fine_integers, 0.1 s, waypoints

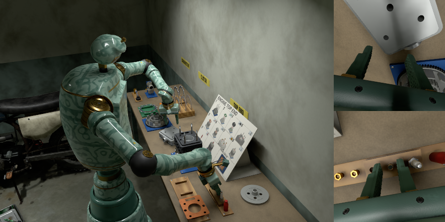R 546 -280 46, 36 10 -93, 28 -96 1, 26. L 354 293 87, 11 14 -98, -98 19 -8, 58. Base. Camera 380 -1330 976, -3 89 -45, 100 0 -6
54561,-27961,4620,-30099,-4326,-5767,2600,35416,29320,8674,-18971,22823,554,5772,0,0,0

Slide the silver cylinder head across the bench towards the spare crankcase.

54560,-27959,4599,-30108,-4219,-5949,2600,33262,29825,8444,-23239,19630,236,5771,-7,2,-1
